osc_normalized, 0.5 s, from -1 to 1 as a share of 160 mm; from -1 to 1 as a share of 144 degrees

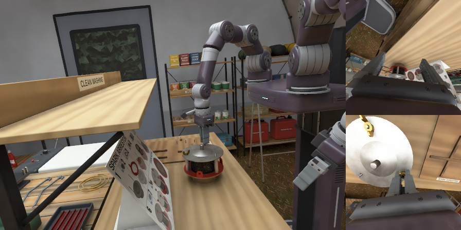R 402 16 927, 0 0 -100, 29 -96 0, 13. L 212 437 968, 24 -43 -87, 86 50 -1, 94. Base. Camera 554 886 1271, -2 -97 -23, -99 5 -10

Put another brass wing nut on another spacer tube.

[0.008, 0.000, -0.053, 0.000, 0.000, 0.000, 1.00, 0.000, 0.000, 0.000, 0.000, 0.000, 0.000, -1.00, 0.000, 0.000, 0.000]
